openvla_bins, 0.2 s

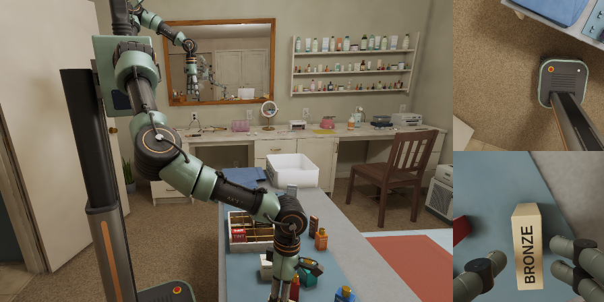R 142 364 604, 3 95 30, -44 28 -85, 36, tips 0 -27 146, 12 26 147, -12 26 147. L -182 -321 1333, 3 95 30, 37 27 -89, 126, tips 0 75 145, 12 -74 147, -12 -74 147. Base. Camera 633, -3 -95 -30

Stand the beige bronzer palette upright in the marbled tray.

128 138 132 128 128 128 53 128 130 128 128 128 128 128 127 128 128 128 128 128 128 128 255 128 128 128 128 128 128 128 128 128 128 128 128
